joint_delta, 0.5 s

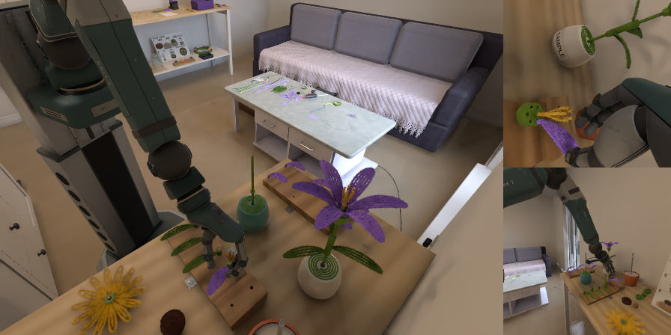R joints 18 49 102 -15 -38, 645 -204 948, 9 -42 -90, 98 20 0, 26, tips 15 26 125, 24 66 126, 7 67 126. Torso joints 757. Base. Camera 823 -403 1443, -35 66 -66, 88 47 -1

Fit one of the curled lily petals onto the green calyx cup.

R509503475553587480t500511499i500491499m500491499 B500500500
